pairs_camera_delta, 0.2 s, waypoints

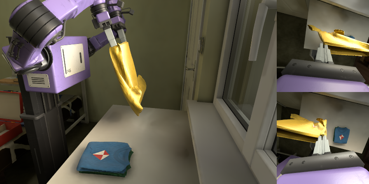R -110 -210 735, 33 87 37, 22 31 -92, 3. L -80 -278 932, 29 94 17, -17 23 -96, 3. Base. Camera 1258, 1 -94 -33

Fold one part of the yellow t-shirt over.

R: position x=-3 y=+18 z=+7 rotation rx=+0.4 ry=-0.3 rz=+1.0 grip=-3 | L: position x=-1 y=+15 z=+8 rotation rx=+0.6 ry=-0.3 rz=+0.5 grip=+3 | base forward=+0 left=+0 turn_left=-0.1
